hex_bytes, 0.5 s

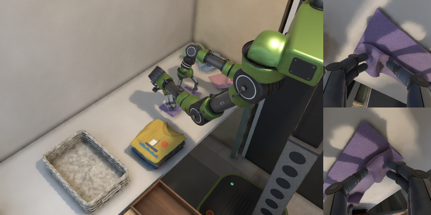R 170 1190 1296, 25 92 -30, 97 -23 9, 36, tips 0 -27 145, 12 26 146, -12 26 146. L 79 1191 1189, 33 92 -23, 21 16 96, 36, tips 0 27 145, 12 -26 146, -12 -26 146. Base. Camera 2050, 1 72 70, 100 -1 0

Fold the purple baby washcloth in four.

7B48468789929CB7E9B7080080080080080080080080080079E7D587D6B69F3827B6F800800800800800800800800800800800800
